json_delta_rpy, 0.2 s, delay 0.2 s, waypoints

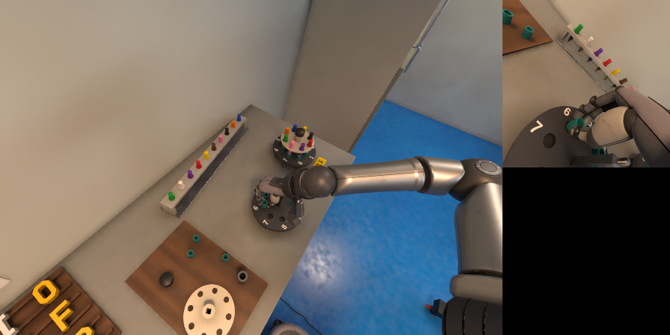R 466 -274 67, 2 3 -100, 100 1 2, 8, tips 13 29 105, 21 49 106, 5 49 105, -9 36 47. Base. Camera 354 31 630, 30 -54 -79, -82 -57 8

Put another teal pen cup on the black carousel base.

{"arm": {"position": {"x": 0.4, "y": 0.3, "z": -10.9}, "rotation": {"roll": -0.2, "pitch": 0.1, "yaw": 0.0}, "grip": 0.00, "thumb": {"thumb_x": 1.0, "thumb_y": 9.4, "thumb_z": -2.8}, "index": {"index_x": -1.5, "index_y": -6.3, "index_z": -2.0}, "middle": {"middle_x": -0.2, "middle_y": -4.4, "middle_z": -1.8}, "ring": {"ring_x": 0.0, "ring_y": -0.9, "ring_z": 0.8}}, "base": {"forward": -0.2, "left": -0.3, "turn_left": 0.0}}
